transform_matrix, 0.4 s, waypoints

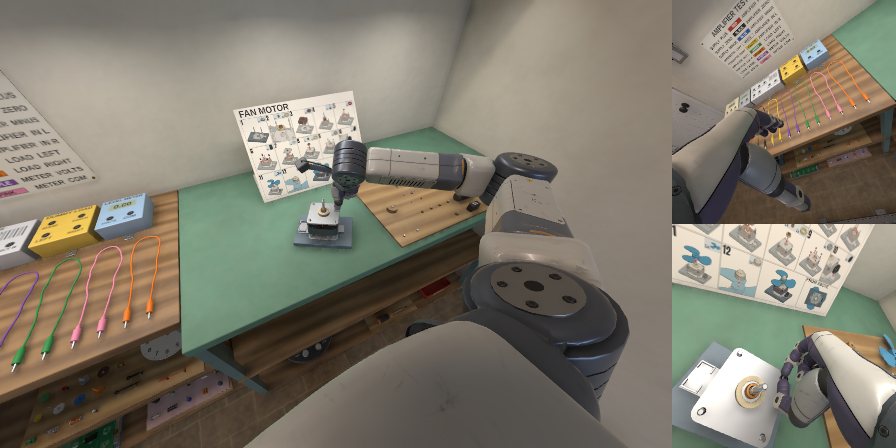R 511 -341 79, -1 12 -99, 75 -65 -8, 0, tips 17 35 106, 19 55 107, 7 44 64, -10 42 57, -21 41 52. L 380 400 304, 0 0 -100, -100 0 0, 96, tips 15 12 123, 21 -106 124, 4 -106 125, -13 -107 122, -28 -104 102. Base. Camera 114 -47 529, 55 -40 -73, -59 -81 0
right matrix: 0.659 0.752 -0.005 0.511 0.747 -0.654 0.117 -0.341 0.085 -0.081 -0.993 0.079; gripper: 0.000; thumb: 0.017 0.035 0.106; index: 0.019 0.055 0.107; middle: 0.007 0.044 0.064; ring: -0.010 0.042 0.057; little: -0.021 0.041 0.052
left matrix: 0.001 -1.000 0.000 0.380 -1.000 -0.001 0.000 0.400 0.000 0.000 -1.000 0.304; gripper: 0.096; thumb: 0.015 0.012 0.123; index: 0.021 -0.106 0.124; middle: 0.004 -0.106 0.125; ring: -0.013 -0.107 0.122; little: -0.028 -0.104 0.102
base: 0.000 0.000 0.000

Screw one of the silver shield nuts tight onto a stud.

right matrix: 0.853 0.522 -0.008 0.511 0.519 -0.848 0.105 -0.342 0.049 -0.094 -0.994 0.079; thumb: 0.018 0.042 0.103; index: 0.020 0.049 0.104; middle: 0.007 0.045 0.063; ring: -0.011 0.042 0.057; little: -0.021 0.042 0.051
